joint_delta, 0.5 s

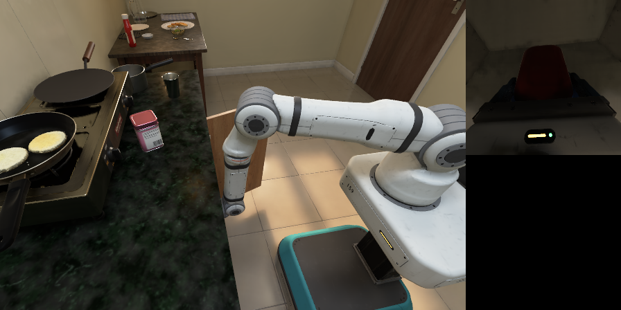R joints 19 82 96 -19 -64 1, 694 -151 158, 91 -1 -41, -1 -100 0, 110. Torso joints 466. Camera 579 295 910, -14 -71 -69, -98 18 1

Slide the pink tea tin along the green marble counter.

R542482637474389453500
